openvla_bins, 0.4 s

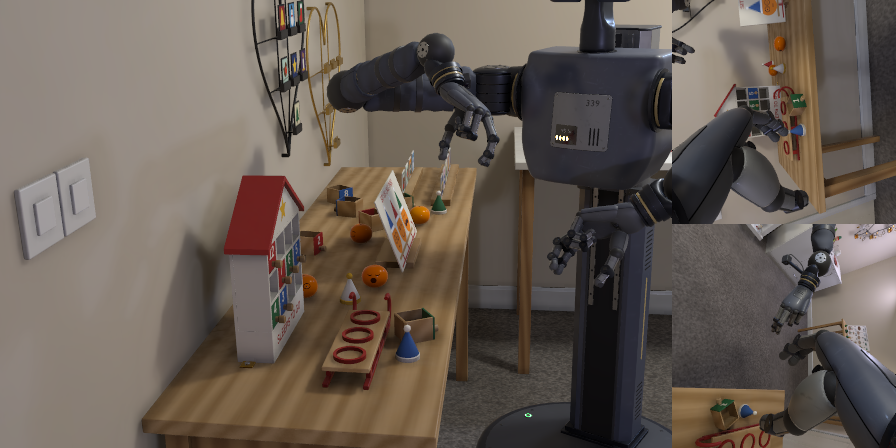R 241 -128 1618, -23 97 -5, 78 15 -60, 73, tips 15 3 125, 24 90 126, 6 91 126, -10 41 66, -21 39 59. L 404 80 1431, -55 81 -19, 59 22 -77, 72, tips 15 -3 124, 23 -90 125, 6 -90 125, -10 -40 66, -22 -39 60. Base. Camera 667, -4 -96 -29

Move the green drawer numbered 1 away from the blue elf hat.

128 128 128 128 128 128 194 128 128 128 128 128 128 128 128 128 128 128 128 128 128 128 128 128 128 128 128 128 192 128 128 128 128 128 128 128 128 128 128 128 128 128 128 128 128 128 87
